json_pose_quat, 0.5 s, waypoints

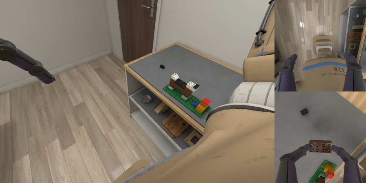R -18 -671 149, 0 -1 -100, -47 88 -1, 56, tips 0 -36 145, 0 37 146. L 278 51 399, 0 0 -100, 0 -100 0, 126, tips 0 75 146, 0 -74 147. Base. Head -38 48. Camera 86 -52 512, 53 -41 -74, -62 -79 0
{"right": {"position": [-0.018, -0.671, 0.149], "rotation": [0.000, -0.243, 0.970, -0.004], "gripper": 0.056, "thumb": [0.000, -0.036, 0.145], "index": [0.000, 0.037, 0.146]}, "left": {"position": [0.278, 0.051, 0.399], "rotation": [0.002, -1.000, 0.000, 0.001], "gripper": 0.126, "thumb": [0.000, 0.075, 0.146], "index": [0.000, -0.074, 0.147]}, "base": [0.000, 0.000, 0.000], "head": [-0.663, 0.836]}

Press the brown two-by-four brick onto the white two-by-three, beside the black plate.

{"right": {"position": [0.109, -0.592, 0.183], "rotation": [0.001, -0.128, 0.992, 0.000], "gripper": 0.042, "thumb": [0.000, 0.000, 0.132], "index": [0.000, -0.015, 0.123]}, "left": {"rotation": [0.001, -1.000, 0.000, 0.001]}}
